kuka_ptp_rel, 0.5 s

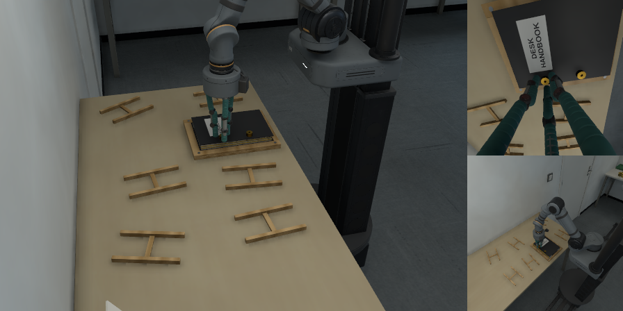R joints -62 47 33 123 -7 27 -114, 439 216 53, 0 0 -100, -85 -53 0, 25. Torso joints 749. Base. Camera 686 1379 814, -19 -79 -58, -97 24 0

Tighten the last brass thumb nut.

PTP_REL {A1 6.15, A2 -9.01, A3 -1.23, A4 3.19, A5 -0.31, A6 -2.25, A7 -47.30}
GRIP(13.5)
